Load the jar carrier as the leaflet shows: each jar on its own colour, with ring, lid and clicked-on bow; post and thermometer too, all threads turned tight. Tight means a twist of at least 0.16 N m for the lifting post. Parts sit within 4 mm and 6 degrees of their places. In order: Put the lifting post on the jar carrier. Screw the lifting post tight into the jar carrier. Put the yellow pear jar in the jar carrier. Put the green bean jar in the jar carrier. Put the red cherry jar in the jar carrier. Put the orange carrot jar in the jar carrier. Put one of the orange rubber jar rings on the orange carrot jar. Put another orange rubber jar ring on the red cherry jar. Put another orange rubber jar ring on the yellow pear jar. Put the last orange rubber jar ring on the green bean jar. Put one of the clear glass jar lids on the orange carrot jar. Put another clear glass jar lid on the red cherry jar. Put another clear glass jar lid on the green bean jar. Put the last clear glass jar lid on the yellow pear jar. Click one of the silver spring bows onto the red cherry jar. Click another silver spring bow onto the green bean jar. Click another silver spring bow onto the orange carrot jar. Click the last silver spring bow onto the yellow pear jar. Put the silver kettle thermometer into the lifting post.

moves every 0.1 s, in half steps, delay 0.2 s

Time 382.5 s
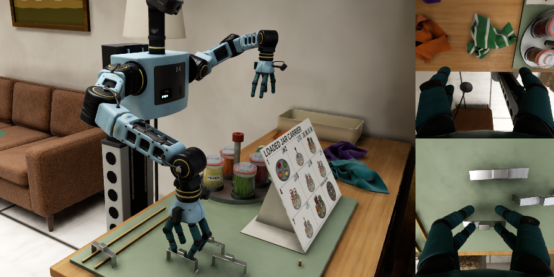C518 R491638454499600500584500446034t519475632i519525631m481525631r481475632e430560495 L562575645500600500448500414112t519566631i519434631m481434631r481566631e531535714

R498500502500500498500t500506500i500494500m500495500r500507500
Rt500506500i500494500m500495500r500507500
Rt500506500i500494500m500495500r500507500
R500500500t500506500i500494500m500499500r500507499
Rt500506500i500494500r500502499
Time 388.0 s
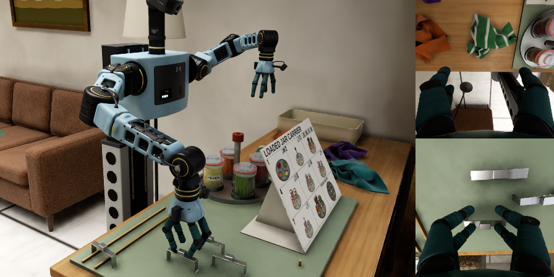C518 R491637455500600500584500446034t519475631i519525631m481525631r481475631e429560495 L562575645500600500448500414112t519566631i519434631m481434631r481566631e531535714

R498452500
R498446502500500502500
R498458502
hold
R498490502
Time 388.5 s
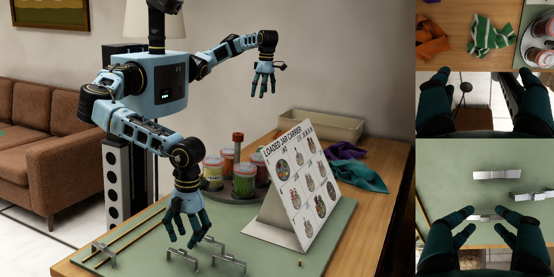C518 R491631455500600500584500446034t519475631i519525631m481525631r481475631e428558495 L562575645500600500448500414112t519566631i519434631m481434631r481566631e531535714

hold
hold
hold
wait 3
R500510500
R500524500
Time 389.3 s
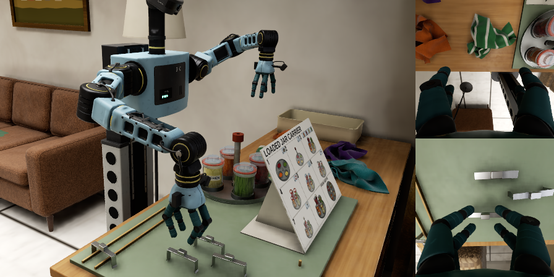C518 R491628455499600500584500446034t519475631i519525631m481525631r481475631e428557495 L562575645500600500448500414112t519566631i519434631m481434631r481566631e531535714

R502538500500500498500
R500546502
R500540502
R498532502
R498518500
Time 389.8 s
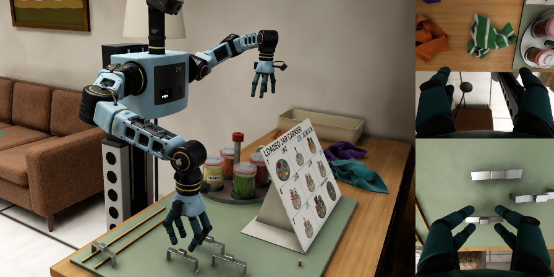C518 R491634455500600500584500446034t519475631i519525631m481525631r481475631e429559495 L562575645500600500448500414112t519566631i519434631m481434631r481566631e531535714

hold
hold
Rt500505500i500495500m500495500r500506500
hold
Rt500505500i500495500m500495500
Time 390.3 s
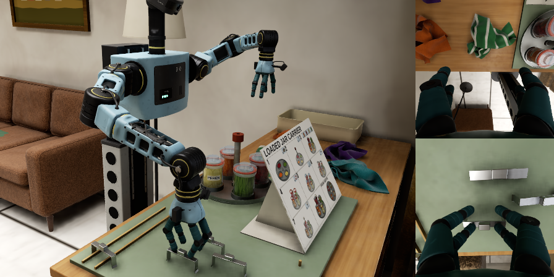C518 R491638455500600500584500445034t519475631i519525631m481525631r481475631e430561495 L562575645500600500448500414112t519566631i519434631m481434631r481566631e531535714

Rt500505500i500495500m500495500r500506500
Rt500505500i500495500m500495500r500506500
Rt500505500i500495500m500495500r500506500
Rt500505500i500495500m500495500r500502499
Rt500505500i500495500m500500499r500501499
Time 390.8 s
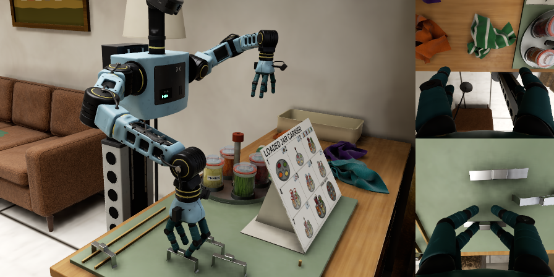C518 R491638455500600500584500445017t519484631i519517631m481518631r481482632e430561495 L562575645500600500448500414112t519566631i519434631m481434631r481566631e531535714

Rt500505500i500495500m500500499
Rt500505500i500495500
Rt500505500i500495500
Rt500505500i500495500r500501500
Rt500504500i500495500m500500501
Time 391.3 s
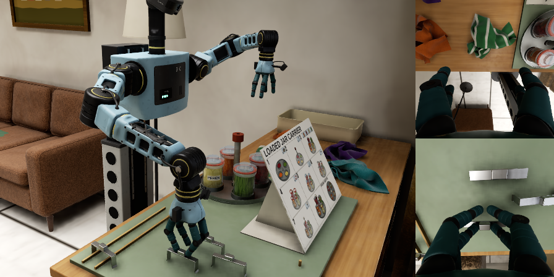C518 R491638455500600500584500445003t519491631i519510631m481518631r481482631e430561495 L562575645500600500448500414112t519566631i519434631m481434631r481566631e531534714

Rt500503498i500495497m500495498r500506498
Rt500512493i500482489m500480492r500521491
Rt500507496i500489494m500488495r500513495
Rt500501499i500497499m500496499r500504499
Ri500498499r500504499
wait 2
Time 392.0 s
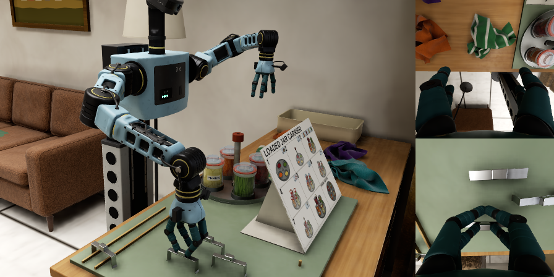C518 R491638454500600500584500446000t519494630i519507630m481518631r481483631e430561495 L562575645500600500448500414112t519566631i519434631m481434631r481566631e531535714

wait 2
R498486502e506490497
R498474502
R498466502
R496468503502502500500
R494486503
R496504503
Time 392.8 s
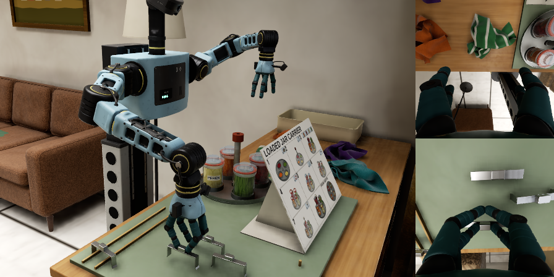C518 R491634455500600500584500445000t519494630i519507630m481518631r481483631e429559495 L562575645500600500448500414112t519566631i519434631m481434631r481566631e531535714

hold
R498508502
hold
hold
hold
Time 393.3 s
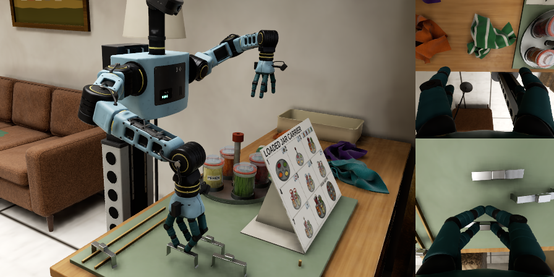C518 R491634455500600501583500445000t519494630i519507630m481518631r481483631e429559495 L562575645500600500448500414112t519566631i519434631m481434631r481566631e531535714

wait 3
R498504500498498500500
R498510500
R498514500
R500514500
R498510500
hold
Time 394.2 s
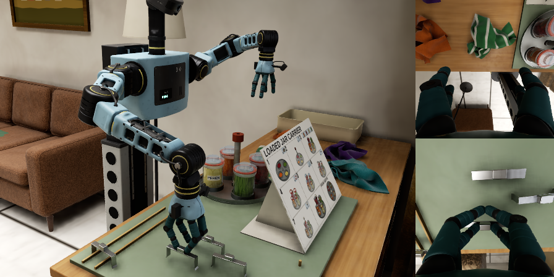C518 R491636455500600500584500446000t519494630i519507630m481518631r481483631e429559495 L562575645500600500448500414112t519566631i519434631m481434631r481566631e531535714

hold
hold
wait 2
Rt500498500i500500499m500497499r500503499
Rt500490501i500509501m500502500r500498500
Rt500483501i500516501m500506500r500493500
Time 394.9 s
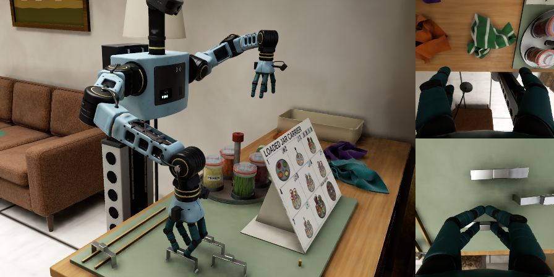C518 R491637455500600500584500446000t519494630i519507630m481518631r481483631e430560495 L562575645500600500448500414112t519566631i519434631m481434631r481566631e531535714

Rt500484501i500516501m500507500r500492500
Rt500490500
Rm500503500
Rr500499500
hold
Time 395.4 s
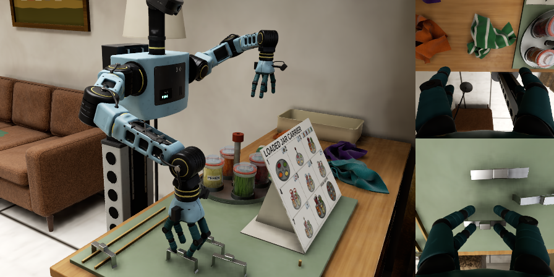C518 R491637455500600500584500446031t519476631i519523631m481525631r481476631e430560495 L562575645500600500448500414112t519566631i519434631m481434631r481566631e531535714

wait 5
R498484500
R495470495
R484454479
R473450464
R470458459
R473472464
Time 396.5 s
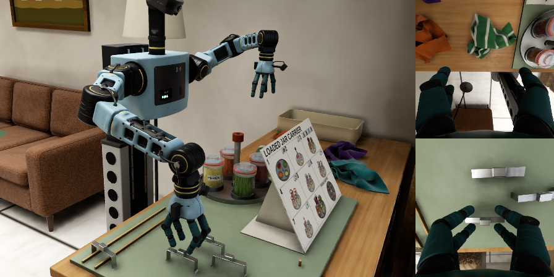C518 R491635454500600500584500446033t519475631i519525631m481525631r481475631e429559495 L562575645500600500448500414112t519566631i519434631m481434631r481566631e531535714

R482486477
hold
hold
hold
hold
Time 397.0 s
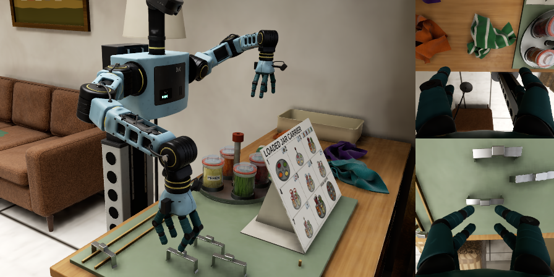C518 R486628447500600500584500446033t519475631i519525631m481525631r481475631e428558495 L562575645500600500448500414112t519566631i519434631m481434631r481566631e531535714

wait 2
R500510500
R500524500
R500540500498502500500
R500548502
R500542502
R498534502500500500500
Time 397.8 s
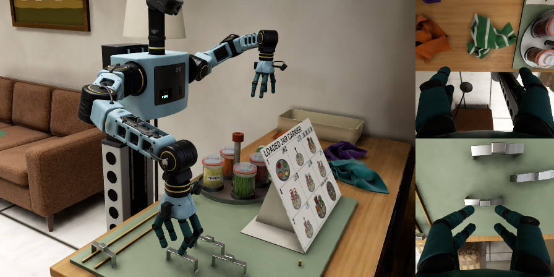C518 R486631447500600500584500445033t519475631i519525631m481525631r481475631e429559495 L562575645500600500448500414112t519566631i519434631m481434631r481566631e531535714

hold
hold
R498502500
Rt500506500i500494500m500494500r500506500
Rt500512500i500488500m500488500r500512500
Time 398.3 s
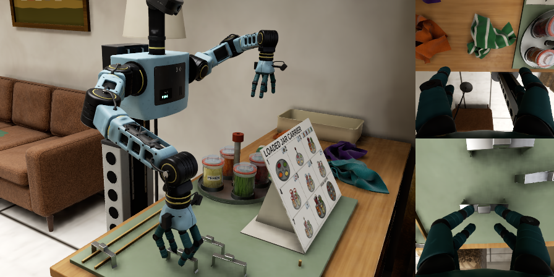C518 R486638447500600500584500445033t519475631i519525631m481525631r481475631e431561495 L562575645500600500448500414112t519566631i519434631m481434631r481566631e531535714

Rt500505500i500496500m500496500r500504500
Rt500508497i500487496m500489496r500512496
R498502500t500513495i500480492m500482492r500518492
Rt500517493i500475488m500477489r500523489
Rm500483492
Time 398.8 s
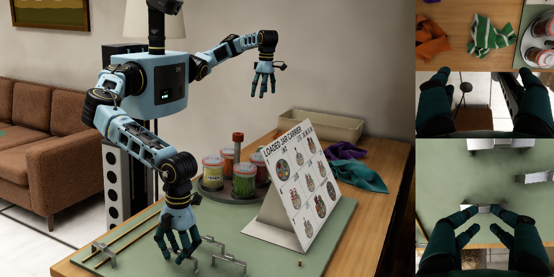C518 R486638447500600500584500445018t519482630i519517630m481515629r481486630e431561495 L562575645500600500448500414112t519566631i519434631m481434631r481566631e531535714

Rt500517493i500476489m500487494r500513494
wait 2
R500480502
R503458508500498500500e492478499
R516432530500490500500
R529420556500480500500
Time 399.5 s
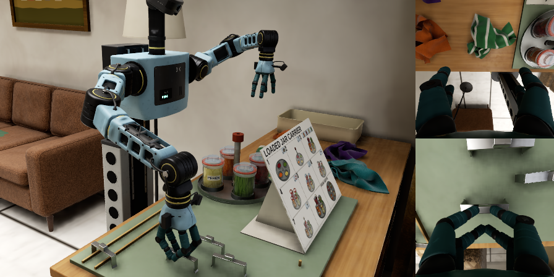C518 R486638447500600500584500445016t519484630i519516630m481506627r481495627e431561495 L562575645500600500448500414112t519566631i519434631m481434631r481566631e531535714

R542420584500470500500
R555428602500464500500
R562438615500458502500
R567448620502456502500e518480501 Le500496498
R568454624502454502500e529480501
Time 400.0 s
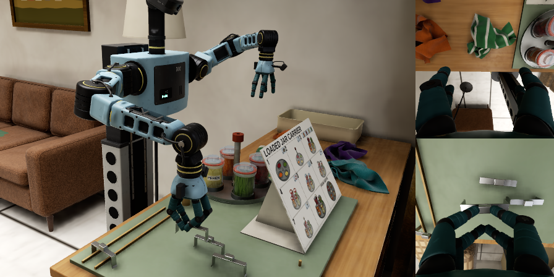C518 R493622459500600499591499459016t519484630i519516630m481506627r481495627e426555495 L562575645500600500448500414112t519566631i519434631m481434631r481566631e531534714

R568460626502454500500
R568462628502454500500
R568464628502454500500
R570466627502454502500
R570468625502454500500e569482512
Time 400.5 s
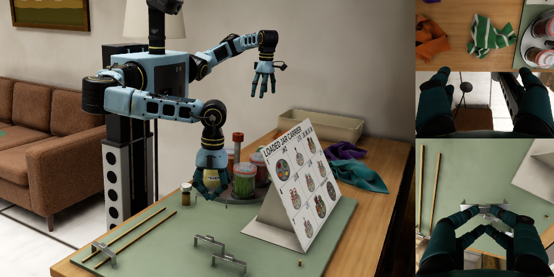C518 R507614484500600499599500489016t519484630i519516630m481506627r481495627e430552495 L562575645500600500448500414112t519566631i519434631m481434631r481566631e531534714

R568468626502454500500
R568468626502454500500
R568468626502454500500
R568470626502454500500
R568472626502454500500e591484540
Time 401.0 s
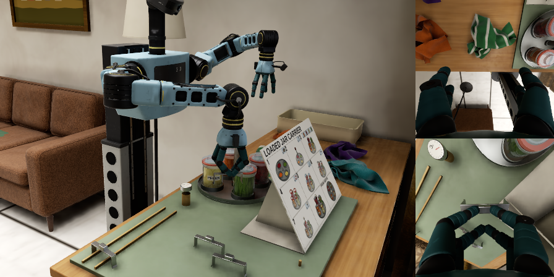C518 R521607509500600499598501521016t519484630i519516630m481506627r481495627e444549497 L562575645500600500448500414112t519566631i519434631m481434631r481566631e531534714

R568474626502454500500
R568476626500454500500
R568478626500454498500
R568482628500452498500
R568486628502452498500e590496581
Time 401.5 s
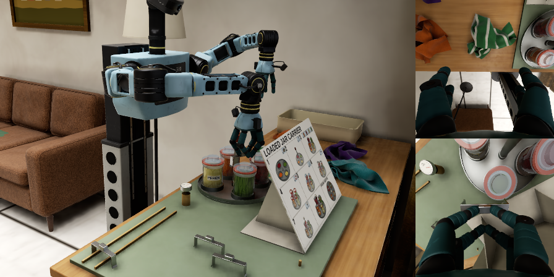C518 R536602534499600499586501551016t519484630i519516630m481506627r481495627e462546506 L562575645500600500448500414112t519566631i519434631m481434631r481566631e531534714

R568492628502452498500e588496592
R568500624502454498500e581502597
R562514615502458498500e571510597
R553528598502464498500
R537540568500474498500
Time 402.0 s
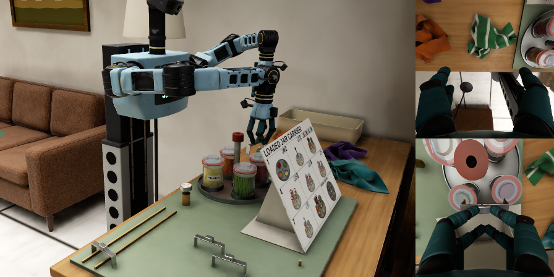C518 R550600559499600499565501576016t519484630i519516630m481506627r481495627e481545522 L562575646500600500448500414112t519566631i519434631m481434631r481566631e531534714

R521542539500484498500
R507532515
hold
hold
hold
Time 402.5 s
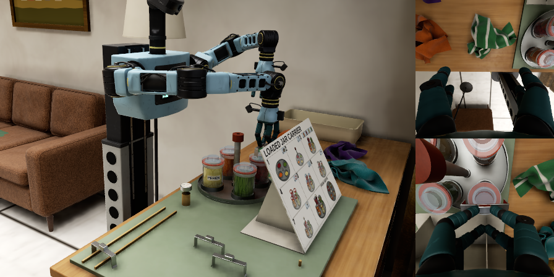C518 R556607571499600499553501585016t519484630i519516630m481506627r481495627e489549535 L562575646500600500448500414112t519566631i519434631m481434631r481566631e531534714

hold
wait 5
R495498497
hold
Rt500515494i500475488
hold
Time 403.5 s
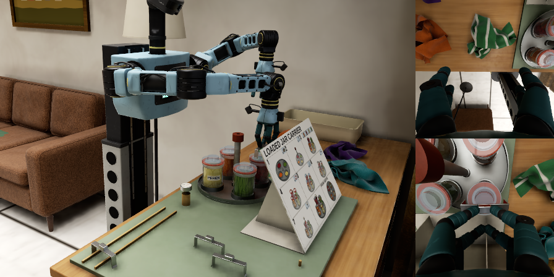C518 R556608571500600499553501585016t519484630i519516630m481506627r481495627e489550535 L562575646500600500448500414112t519566631i519434631m481434631r481566631e531534714

hold
R496512501
R494522501502500500500
R492530501
R494528501
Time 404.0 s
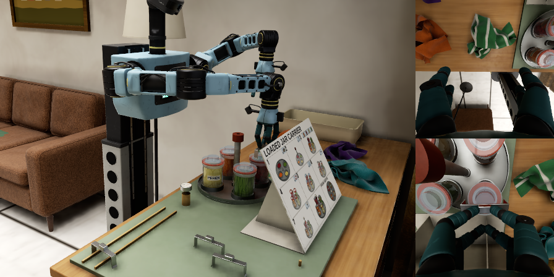C518 R556609571500600499553501585016t519484630i519516630m481506627r481495627e489550534 L562575646500600500448500414112t519566631i519434631m481434631r481566631e531534714

R496526499
R498522498
R498520498
R496518499
R496520499
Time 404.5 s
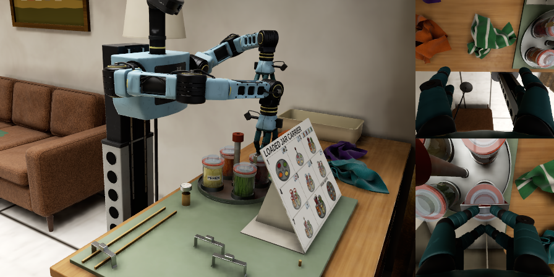C518 R556614571500600500553500585016t519484630i519516630m481506627r481495627e489553534 L562575646500600500448500414112t519566631i519434631m481434631r481566631e531534714

R496522499
hold
hold
R496512499
R496506499
R496498499
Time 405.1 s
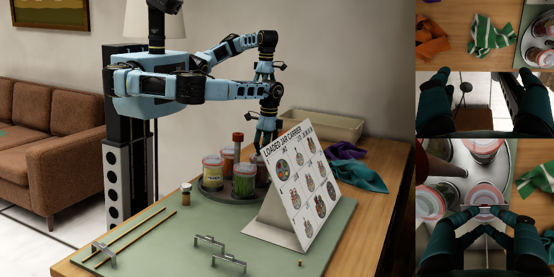C518 R556614571500600501553499585016t518484630i519516630m481506627r481495627e489553534 L562575646500600500448500414112t519566631i519434631m481434631r481566631e531534714

R496494499
hold
R496494499
R496494499
hold
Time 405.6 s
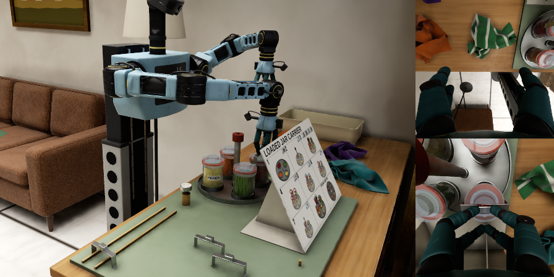C518 R556614571500600500553500585016t518484630i519516630m481506627r481495627e489553534 L562575646500600500448500414112t519566631i519434631m481434631r481566631e531534714

hold
hold
hold
R496498499
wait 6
Rm500488493r500512493
Rt500512496i500482493m500492496r500508496
Rt500503499i500495498m500499499r500501499
Rt500499500i500501500m500503500r500497500
Rt500496500i500503500m500505500r500495500
Rt500494500i500504500m500508501r500492501
Rt500492501i500507500m500514503r500486503
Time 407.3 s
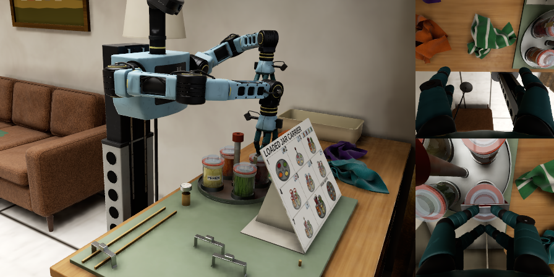C518 R556614571500600500553500585019t518483630i519518631m481507627r481493627e488553534 L562575646500600500448500414112t519566631i519434631m481434631r481566631e531534714

Rt500495500i500507500m500513503r500486503
R498500500i500503500m500511502
Rt500499500m500506502r500493502
hold
Rm500502501
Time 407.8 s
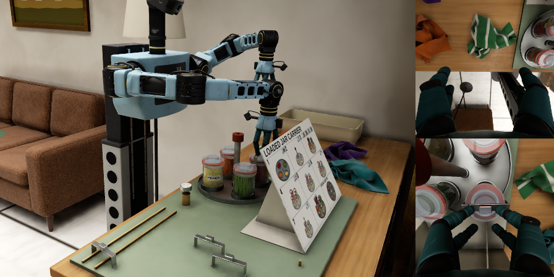C518 R556614571500600500553500585034t518475631i519526631m481522630r481478630e488553534 L562575646500600500448500414112t519566631i519434631m481434631r481566631e531534714

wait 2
R491476494500502500500
R483456487500506500500
R461438463500516500500
R436438441500524500500
R413448414500534500500e429472401
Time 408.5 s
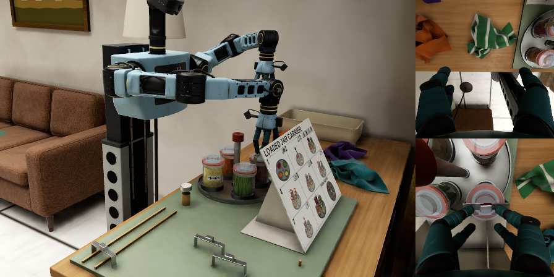C518 R555611570500600500554500584034t518475631i519525631m481525631r481475631e488552533 L562575646500600500448500414112t519566631i519434631m481434631r481566631e531534714

R398464401500540500500e411478394
R391480394500544502500e400482398
R389492392500544502500
R389500392500544502500
R389508392500544502500
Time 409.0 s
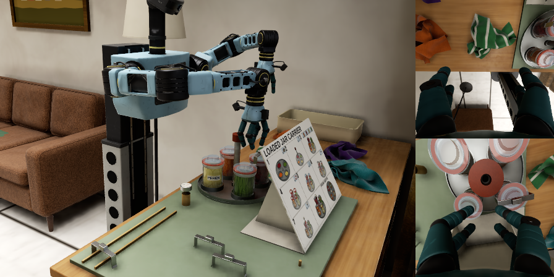C518 R540602555501600500571499571034t518475631i519525631m481525631r481475631e474547514 L562575645500600500448499414112t519566631i519434631m481434631r481566631e531534714

R389512392500546502500
R389516392501546504500
R389518392501546504500e368512459
R389520392499544504500e369508471
R389522392498544502500
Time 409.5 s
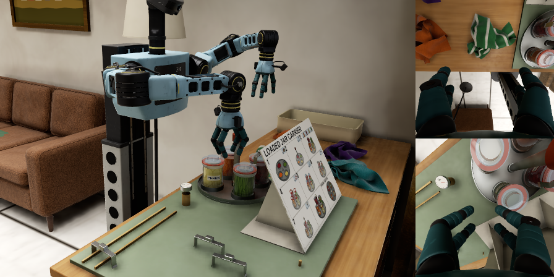C518 R519603533502600500589498546034t518475631i519525631m481525631r481475631e449548499 L562575645500600499448499414112t519566631i519434631m481434631r481566631e531534714

R389524394498544502500
R389526394500544502500
R389528394500544502500
R389528394500544502500
R389530394498544502500
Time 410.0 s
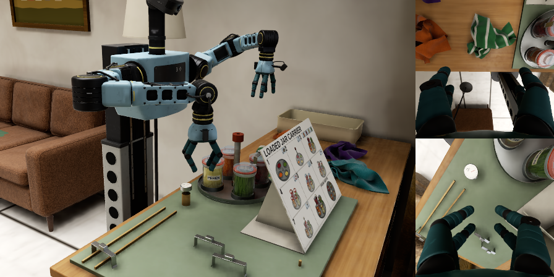C518 R497608512501600500599499517034t518475631i519525631m481525631r481475631e422551495 L562575645500600500448499414112t519566631i519434631m481434631r481566631e531534714

R391530394498544502500
R391532394498546502500
R391532394498546500500
R391532394498544500500
R391532396498544500500
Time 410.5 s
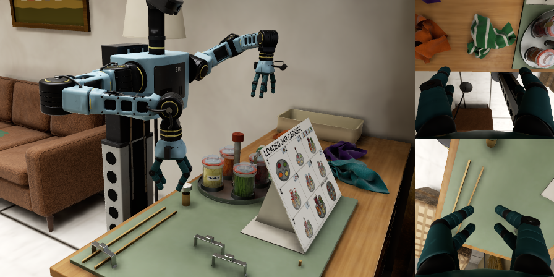C518 R478613493501600500599499490034t518475631i519525631m481525631r481475631e400555500 L562575645500600500448500414112t519566631i519434631m481434631r481566631e531534714

R391532396498544502500
R391532396498544502500
R391534396498544502500e475508517 Le500498500
R396534401498542500500
R404532408498538500500
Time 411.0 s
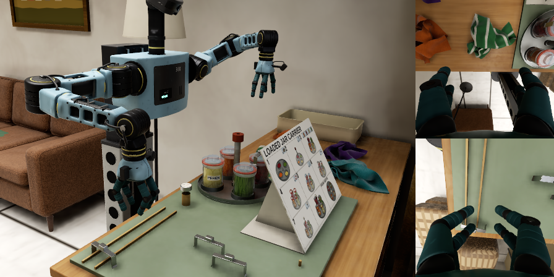C518 R455620470500600500590500457034t518475631i519525631m481525631r481475631e388555506 L562575645500600500448500414112t519566631i519434631m481434631r481566631e531534714

R421530427498530500500
R441524446498522500500
R466516470498514500500
hold
hold
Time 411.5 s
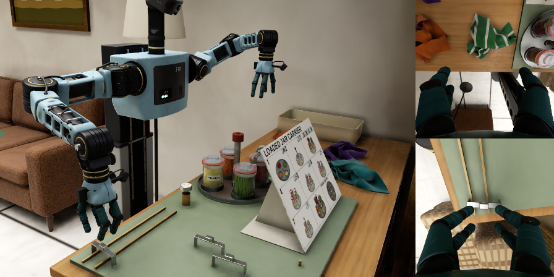C518 R437627452501600501577500437034t518475631i519525631m481525631r481475631e387556508 L562575645500600500448500414112t519566631i519434631m481434631r481566631e531534714

R498498500
hold
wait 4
R501498504
R503498504
hold
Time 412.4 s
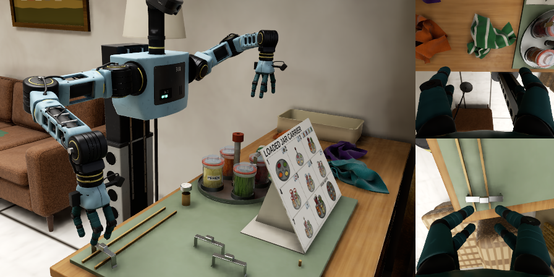C518 R435628450500600500575500434034t518475631i519525631m481525631r481475631e387556508 L562575645500600500448500414112t519566631i519434631m481434631r481566631e531534714

hold
hold
hold
R499512504
R499526504
R501542506
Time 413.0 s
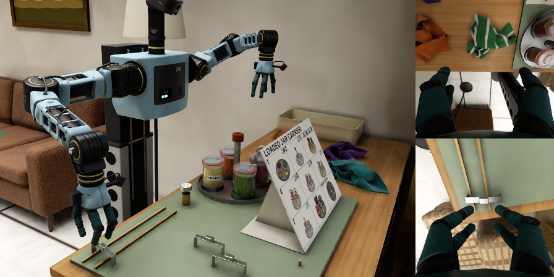C518 R436628450500600500575500434034t518475631i519525631m481525631r481475631e387556507 L562575645500600500448500414112t519566631i519434631m481434631r481566631e531534714

R501550504498498502500
R501548504
R498536502
R498522502
R498510502500500498500
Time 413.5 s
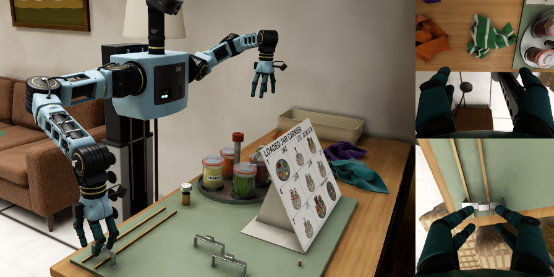C518 R436636451499600500576500435034t518475631i519525631m481525631r481475631e389556506 L562575645500600500448500414112t519566631i519434631m481434631r481566631e531534714

R498502502
Rt500505500i500495500m500494500r500506500
Rt500511500i500489500m500488500r500512500
Rt500511500i500489500
Rt500505499i500494499m500494498r500506498
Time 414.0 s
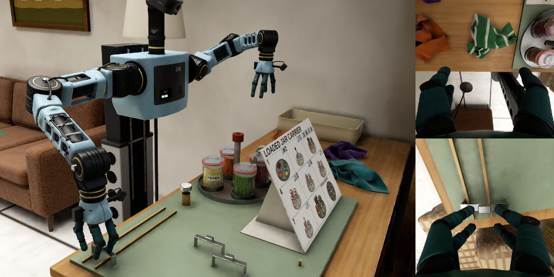C518 R436638451500600500576500435031t518476631i519523631m481523631r481477631e389556506 L562575645500600500448500414112t519566631i519434631m481434631r481566631e531534714

Rt500508496i500486494m500487494r500514494
Rt500514493i500477489m500480489r500521489
Rt500515493m500481490r500519490
Rt500516494i500477490m500486494r500514493
Rm500487494
